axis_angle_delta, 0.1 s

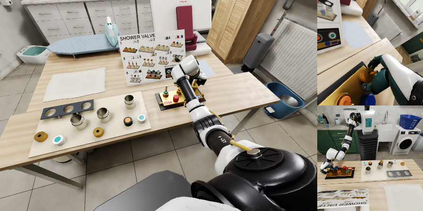R 511 -538 66, 0 0 -100, 13 -99 0, 54, tips 15 12 124, 24 81 126, 6 81 125, -10 41 62, -21 40 55. Base. Camera 82 -42 630, 54 -32 -78, -48 -88 2

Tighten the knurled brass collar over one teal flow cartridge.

position: 0.0 0.0 0.0; rotation: 0.00 0.00 1.00 31.0; gripper: 5.2; thumb: 0.0 0.2 0.0; index: 0.0 0.0 0.0; middle: 0.0 0.0 0.0; ring: 0.0 0.0 0.2; little: 0.0 0.0 0.2
base: 0.0 0.0 0.0
